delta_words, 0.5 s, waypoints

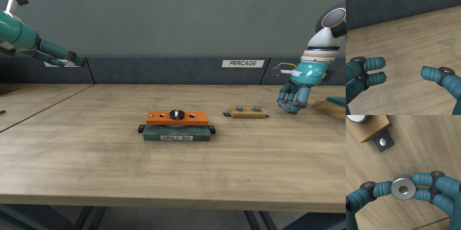R 376 189 336, -1 100 0, 47 1 88, 23, tips 0 -22 128, 12 19 130, -12 18 130. L -283 48 354, 21 58 79, 94 9 -32, 45, tips 0 32 129, 12 -31 130, -12 -30 130. Base. Head 0 32. Camera 1064, 0 53 85, 100 0 0

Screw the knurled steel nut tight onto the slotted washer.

R left 109 up 57 near 21 ccw 24 close 15t500517491i500484493m500484493 L right 0 open 1t500501500i500500500m500501500 B499500500 E500499
